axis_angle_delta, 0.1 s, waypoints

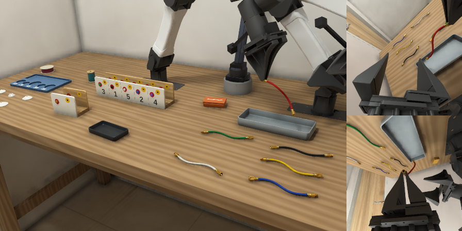R 229 162 148, 22 50 -84, -93 36 -3, 7. L 219 303 164, 86 -24 -44, -49 -60 -64, 75. Camera 1096 440 459, -76 -50 -43, -53 85 -5

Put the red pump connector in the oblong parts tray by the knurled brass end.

right position: -1.2 -1.9 -9.0; rotation: -0.01 0.30 0.95 0.5; gripper: 0.0
left position: -0.1 0.0 0.0; rotation: -0.89 0.21 0.40 0.2
